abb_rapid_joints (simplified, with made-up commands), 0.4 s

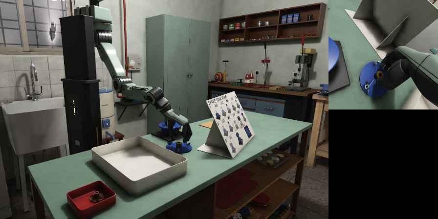R joints 109 39 54 26 -66 -46, -59 -699 55, 0 0 -100, 38 -93 0, 41, tips 20 26 149, 31 86 150, 8 86 150, -13 48 79. Torso joints 682. Base. Camera -1015 -1227 457, 82 53 -22, 55 -84 0
MoveAbsJ [109.0,39.0,53.9,25.9,-66.0,-46.1], v10, fine, tool0;
g_MoveTo 41.0;
Set_thumb [19.8,26.0,148.7];
Set_index [31.1,86.1,150.1];
Set_middle [8.3,86.1,150.0];
Set_ring [-13.4,48.4,79.4];
Set_torso [681.8];
Set_base [0.0,0.0,0.0];

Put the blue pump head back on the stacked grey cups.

MoveAbsJ [109.0,39.3,49.6,26.8,-62.3,-48.2], v60, fine, tool0;
g_MoveTo 34.3;
Set_thumb [19.9,29.8,148.1];
Set_index [30.6,82.1,149.4];
Set_middle [8.3,82.3,149.4];
Set_ring [-13.4,48.4,80.2];
Set_base [0.1,0.0,0.0];
